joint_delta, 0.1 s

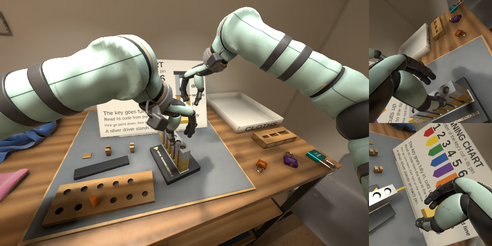R joints 117 66 -68 82 128 -91 41, 632 -164 188, -10 1 -100, 84 54 -7, 27, tips 12 20 105, 18 59 105, 4 60 106. L joints 112 35 -56 94 109 -84 47, 514 -107 148, 2 -5 -100, -45 89 -6, 36, tips 12 -16 105, 18 -64 106, 3 -64 106. Torso joints 110. Base. Head -16 17. Camera 257 -27 375, 78 -26 -57, -26 -96 9

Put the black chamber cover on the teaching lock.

R500500500500500500500501t500500500i500500500m500500500 L509545484538485491584507t500504500i500497500m500496500 B500500500
